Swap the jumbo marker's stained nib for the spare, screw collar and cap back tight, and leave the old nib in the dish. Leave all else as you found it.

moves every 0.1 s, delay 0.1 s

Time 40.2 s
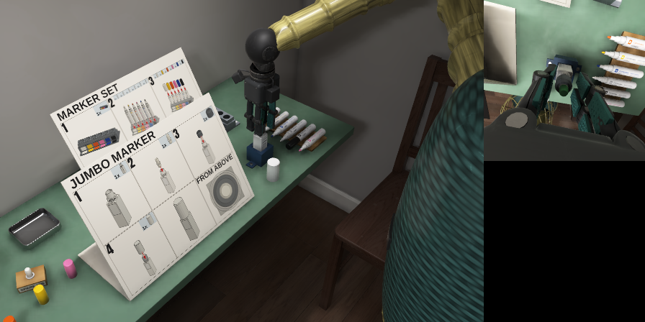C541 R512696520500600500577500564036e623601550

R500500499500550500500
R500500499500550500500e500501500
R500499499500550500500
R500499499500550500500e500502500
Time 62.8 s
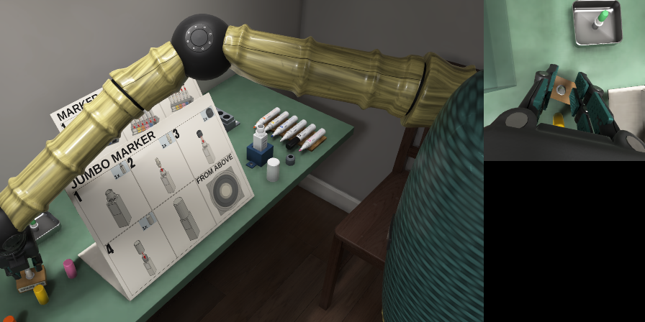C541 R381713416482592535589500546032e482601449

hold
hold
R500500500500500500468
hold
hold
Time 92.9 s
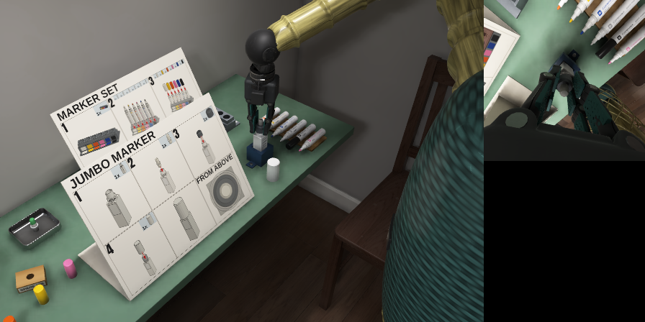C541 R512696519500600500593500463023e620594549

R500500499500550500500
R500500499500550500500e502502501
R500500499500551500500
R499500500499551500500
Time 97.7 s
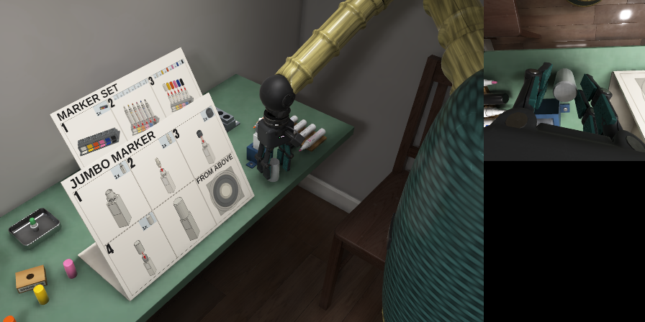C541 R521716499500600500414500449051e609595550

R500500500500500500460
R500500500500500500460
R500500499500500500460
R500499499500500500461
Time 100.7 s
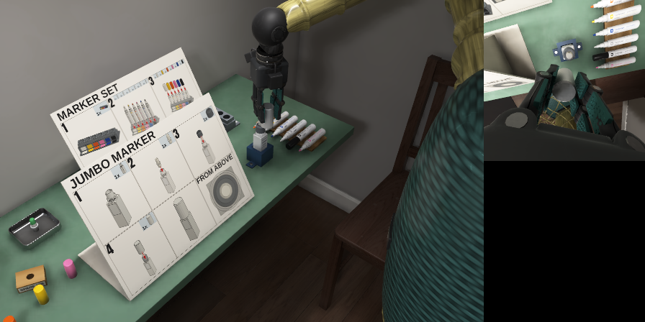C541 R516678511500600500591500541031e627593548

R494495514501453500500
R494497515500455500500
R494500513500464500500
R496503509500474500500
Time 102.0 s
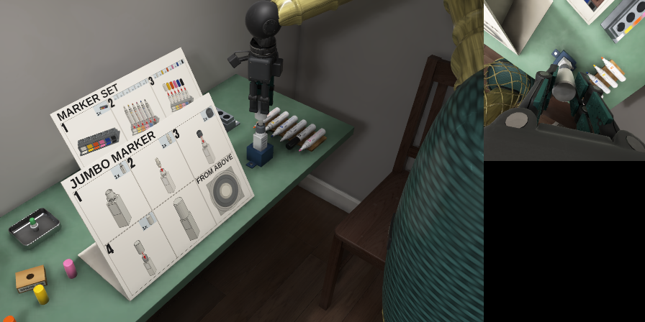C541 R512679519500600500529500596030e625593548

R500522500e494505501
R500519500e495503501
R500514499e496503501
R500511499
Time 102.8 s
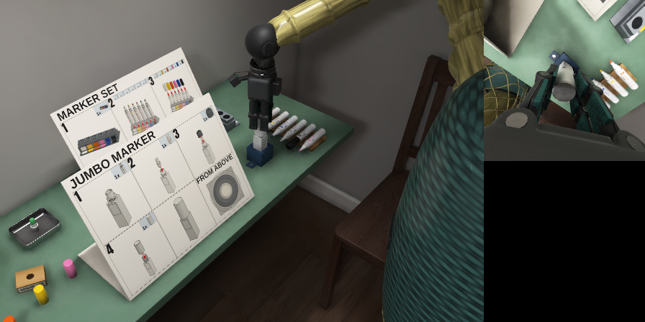C541 R512692519500600500529500596030e621594549

hold
R500501499500502500500
R500501499500516500500
R500501499500532500500
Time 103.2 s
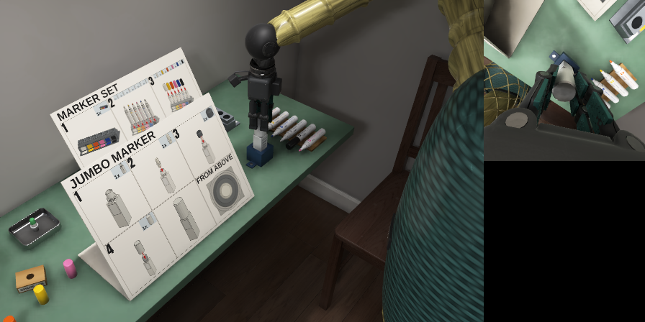C541 R512692519500600500530500595030e621594549

R500501499500543500500e500500500
R500501499500548500500
R500501499500550500500
R500501499500551500500e502501501
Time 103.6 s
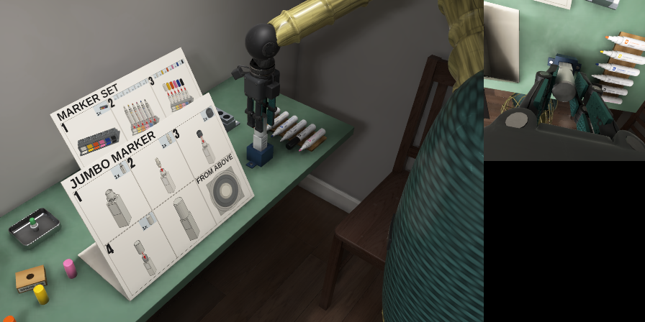C541 R512693519500600500578500563030e621594549

R500501499500551500500
R500501500499550500500
R500501499500550500500e500500500
R500501499500551500500
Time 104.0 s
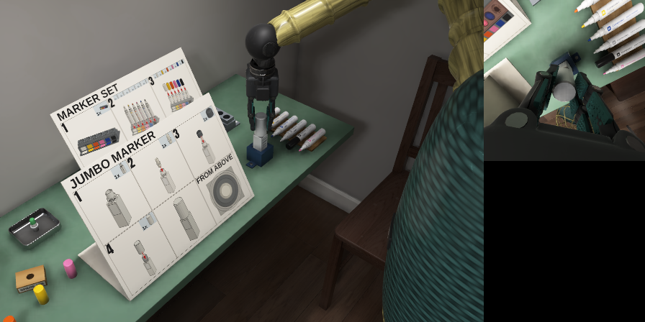C541 R512693519500600500600500492030e621593549

R500501499500551500500
R500501499500551500500e499499500
R500501499500550500500
R500500499499550500500
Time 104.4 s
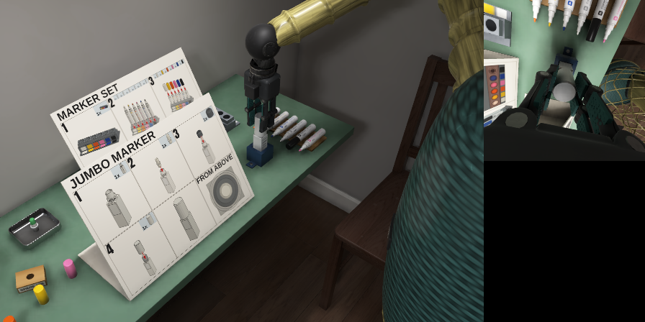C541 R512693519500600501566500425030e621593549

R500500499499551500500e500500500
R500500499500551500500
R500500499500550500500e500500500
R500500499500550500500
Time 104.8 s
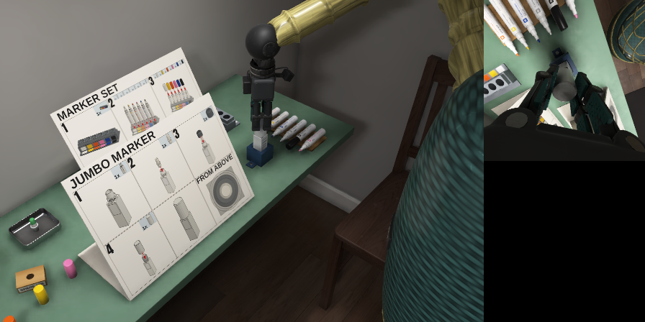C541 R512693519500600500496500400030e621592549

R500500499499550500500e500500500
R500500499499549500500
R500500499500549500500e499500500
R500500499500550500500
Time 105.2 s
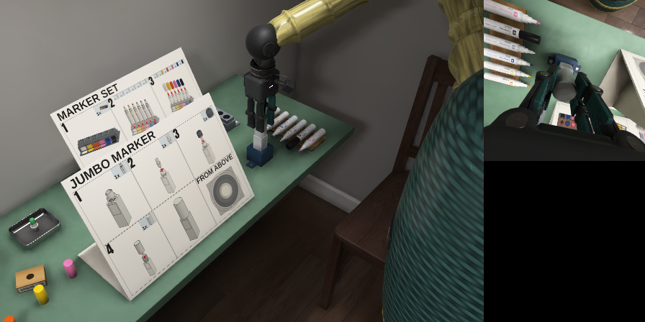C541 R512693519500600500429500430030e621592549

R500500499499550500500
R500500499499550500500e501500500
R500500499500550500500
R500500499500546500500e500501500
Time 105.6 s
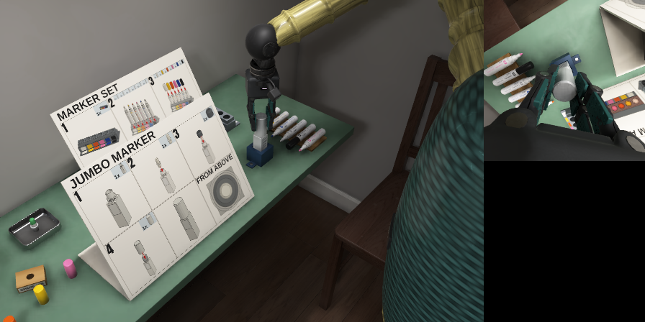C541 R512693519500600500400500498030e620591548

R500500499500539500513
R500500499500524500500
R500500499500509500500
hold
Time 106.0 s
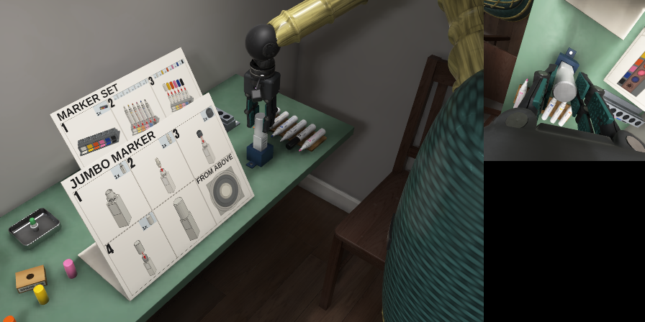C541 R512693519500600501414500552042e620591548

R500499500500498500500
R500499500500485500500
R500499499500469500500e503503501
R500499499500458500500
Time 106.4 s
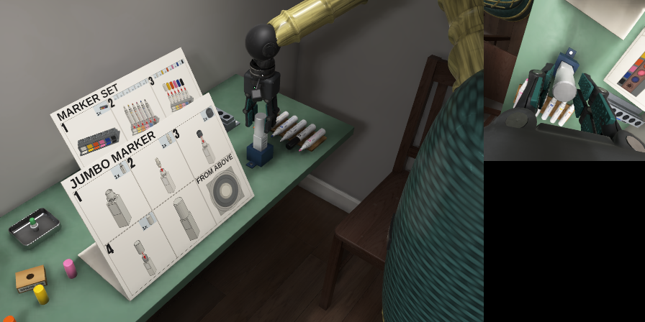C541 R512693519500600500411500545044e620591548

R500500500500453500500
R499500500500451500500e502502501
R500500499500450500500
R500500499500450500500e500501500
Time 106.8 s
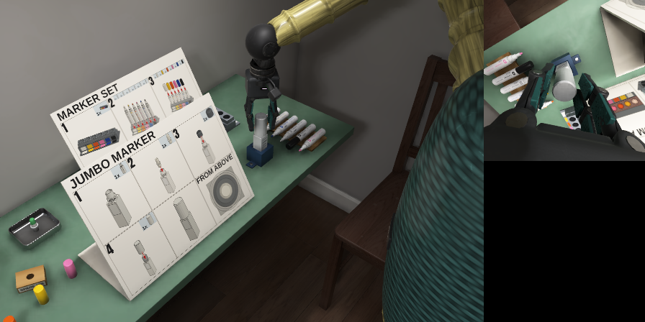C541 R512693519500600500402500478044e621592549

R499498499500450500500
R500499499500450500500e500502500
R500499499500450500500
R500500500500450500500e502503501
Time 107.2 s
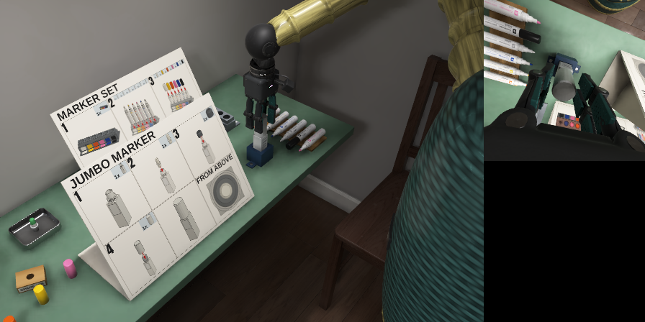C541 R512693519500600500445500417044e621592549

R499499500500450500500
R500500499500451500500
R500499499501451500500e500502500
R500499499501450501500
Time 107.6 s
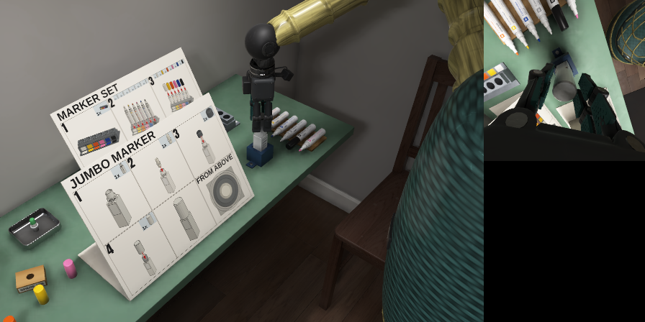C541 R512693519500600500517500401044e621592549

R500499499500450500500
R500499499500450500500e499501500
R500500499500450500500
R501500500500450500500e500503500
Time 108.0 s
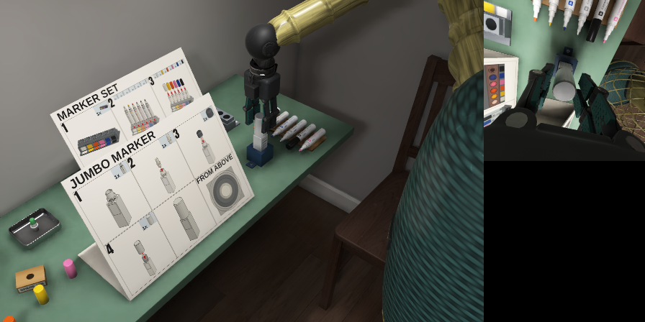C541 R512692519500600500580500440044e621593549

R500499500500450500500
R500500499500451500500e500501500
R500499499500451500500
R500499499500450500500e502504501
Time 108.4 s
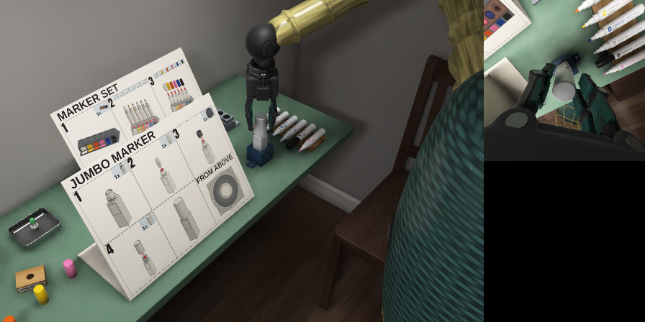C541 R512693519500600500599500512044e621593549

R500499500500450500500
R500500500500451500500
R499500499500454500500
R500499499500459500500e500501500
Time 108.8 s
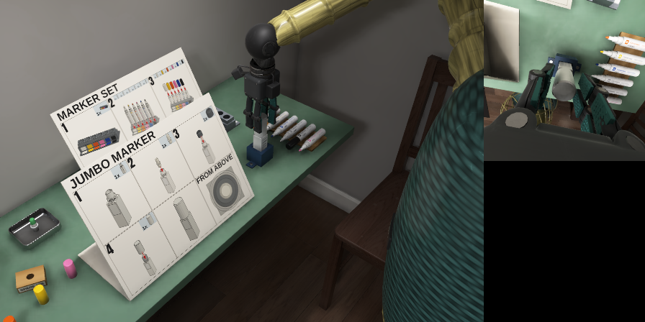C541 R512693519500600500564500577044e621594549

R500499499500474500500
R500500499500490501500
hold
R500499499500500500460
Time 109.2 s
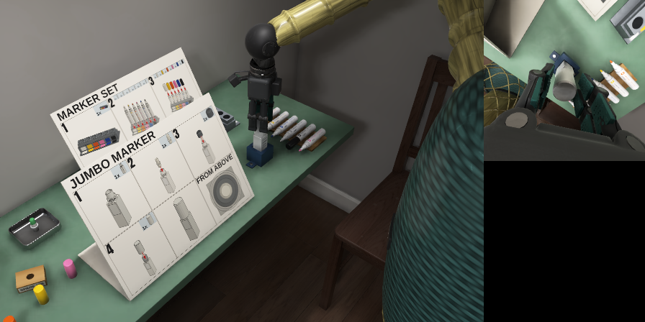C541 R512693519500600500529500596044e622594549

R500499499500500500460
R500499500500500500462
hold
R500500499
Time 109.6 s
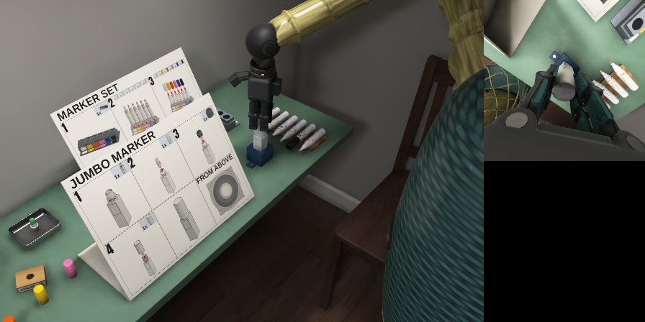C541 R512692519500600500528500596031e622594549

hold
hold
hold
hold
R500500499500517500500
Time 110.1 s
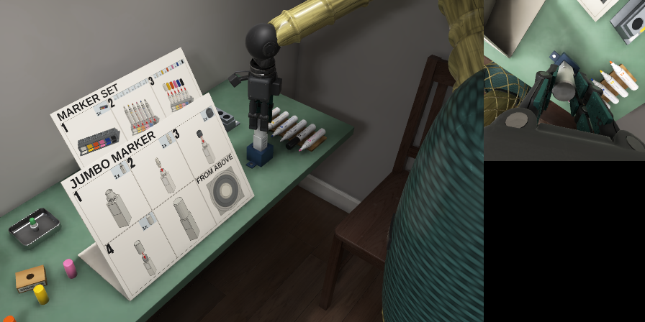C541 R512692519500600500528500596030e622594549

R500500499500534500500e500501500
R500500499500543500500
R500500499500548500500
R500500499500550500500e499500500
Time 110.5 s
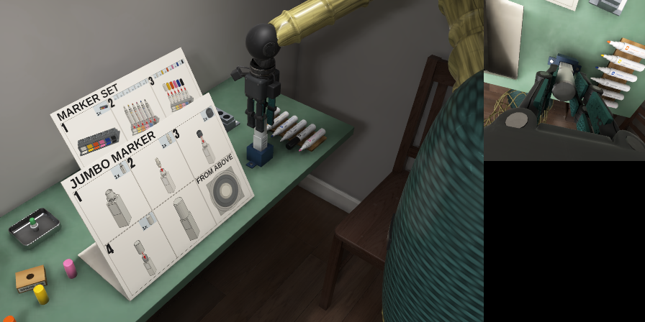C541 R512693519500600500572500569030e622594549

R500500499499550500500
R500500499499549500500
R500500499499549500500e499499500
R500500499499550499500
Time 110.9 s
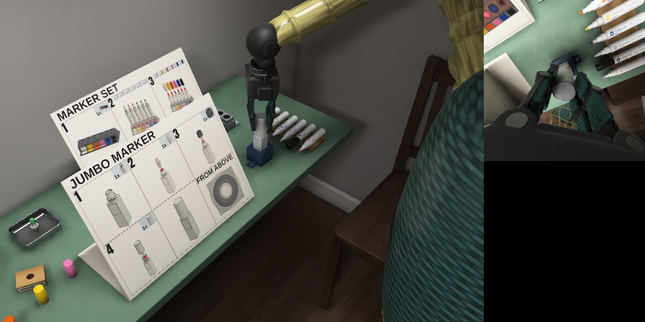C541 R512693519499600501600501501030e622593549

R500500499499550500500e500501500
R500500499500550500500
R500500499500550500500e499500500
R500500499499550500500
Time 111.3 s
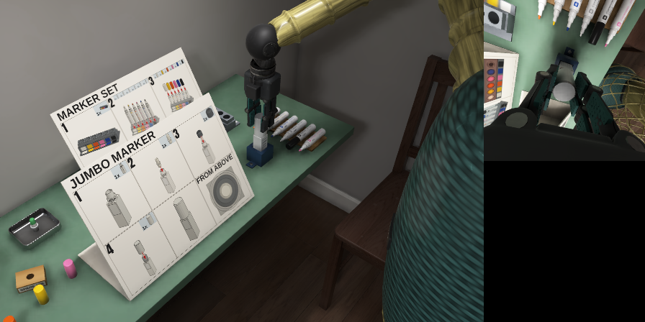C541 R512693519500600501573501432030e621593549

R500500499499550500500
R500500499499550500500e500500500
R500500499499550500500
R500500499499550500500e500501500
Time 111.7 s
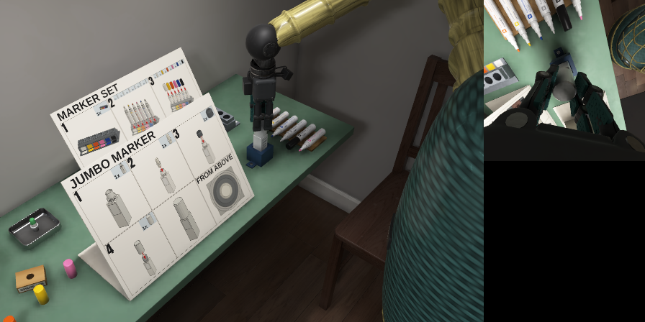C541 R512693519500600501506501400030e621593549

R500500499499550500500
R499500499499549500500e499500500
R499500499499549500500
R500501499500550500500
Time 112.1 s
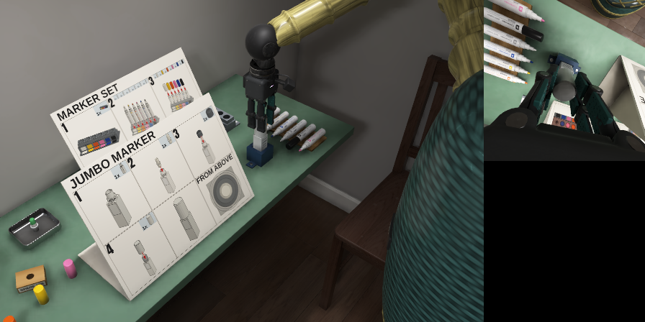C541 R512693519500600501436501423030e621592549

R500501499500550501500e502502500
R500501499500550501500
R500501500499550501500e502502500
R500501500499549500500
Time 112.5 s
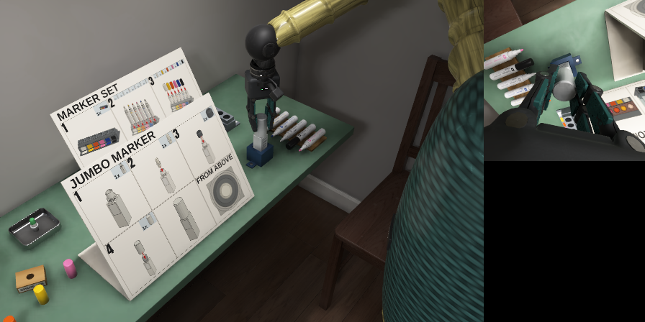C541 R512693519500600501401500489030e620591548

R500501499500546500500e502502501
R500501499500541501500
R500501499500527501500
R500500499500510500500
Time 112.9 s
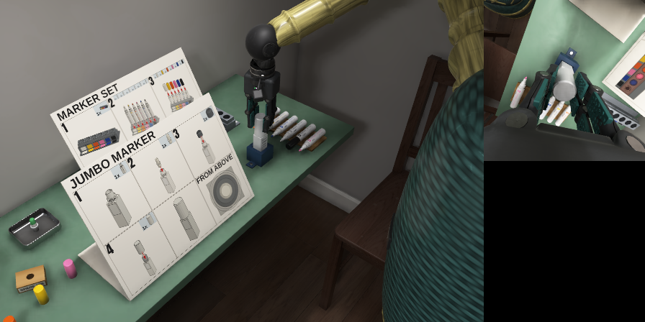C541 R512693519500600500413500549031e621591549

hold
hold
R500500499500501500529
hold
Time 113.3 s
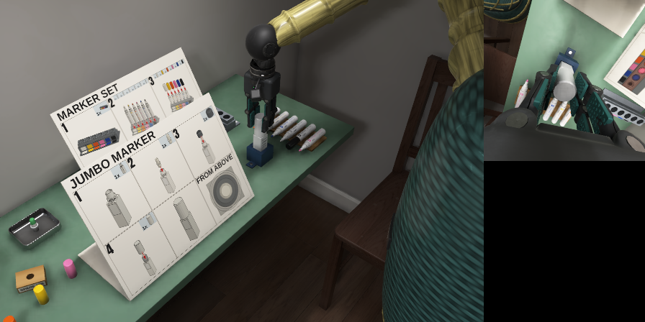C541 R512693519500600500415500552030e620591548

hold
R500500499
hold
hold
R500495499
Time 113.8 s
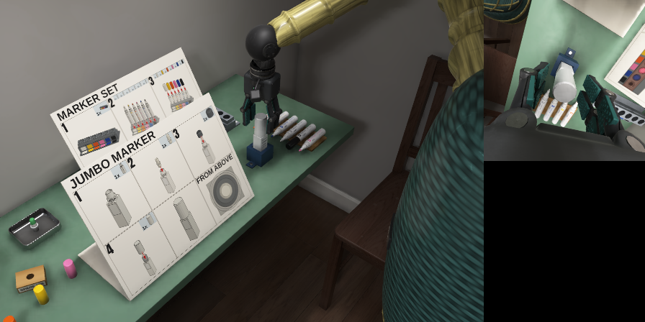C541 R512693519500600500415500553059e620591548

R500486499
R500475499501498501507
R500466499503494503500e517504499
R501462498506489505521e522509499
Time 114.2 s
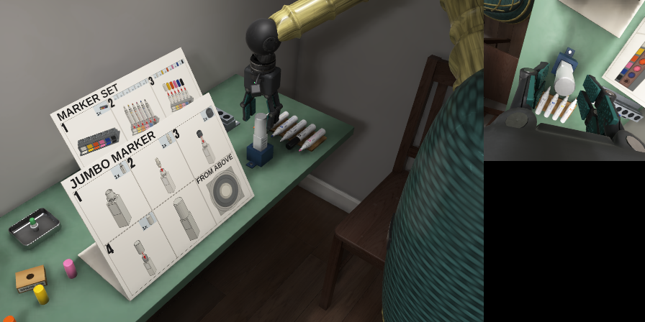C541 R512687519499600501415499552060e623591548

R502463496511482508500e525516499
R504466493514478509517e528534501
R507468491515477508500e526543501
R509473492514480507509e522538499
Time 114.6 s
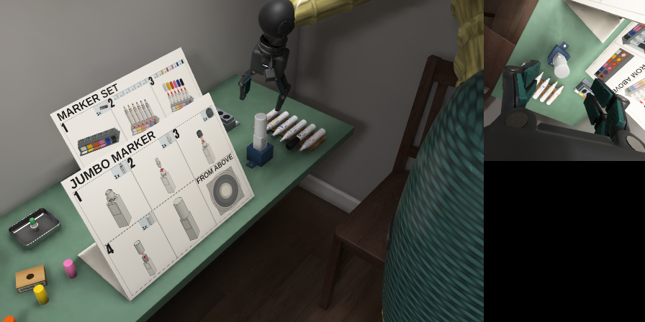C541 R513671518487598514406483528091e634600548

R508479492511486505500e516527499
R506486493507492502500e507514499
R502494496504497500500
R500499498501499500500
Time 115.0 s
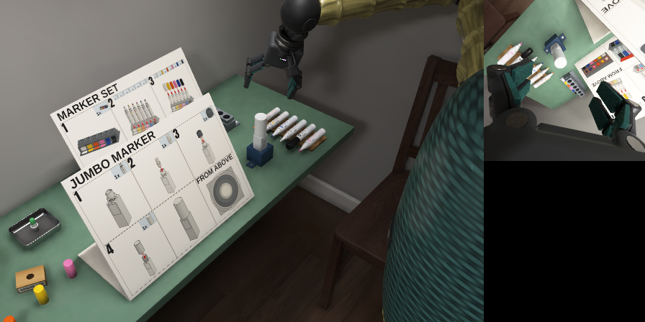C541 R517662514475594525404473503100e642613548

R500500499
hold
hold
hold
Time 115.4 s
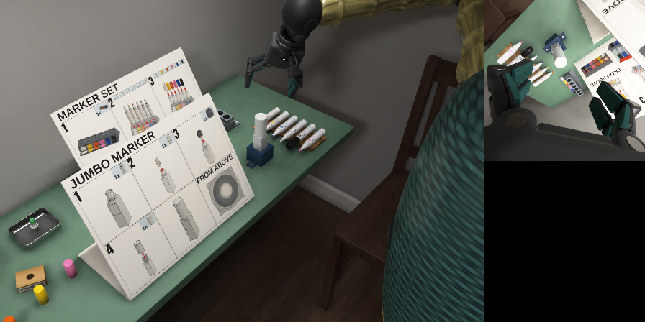C541 R517662514475593525404473502100e642613548

hold
hold
hold
hold
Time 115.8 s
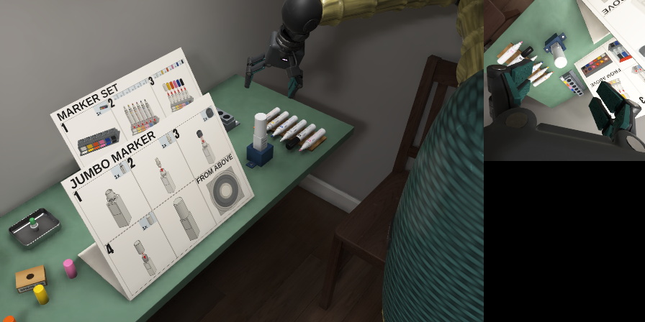C541 R517662514475593525404473502100e642613548

hold
hold
hold
hold
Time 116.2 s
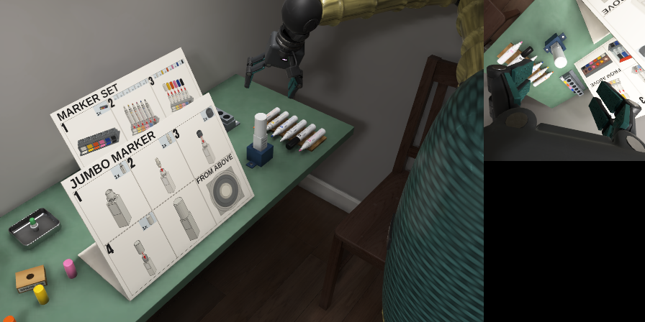C541 R517662514475593525404473502100e642613548

done
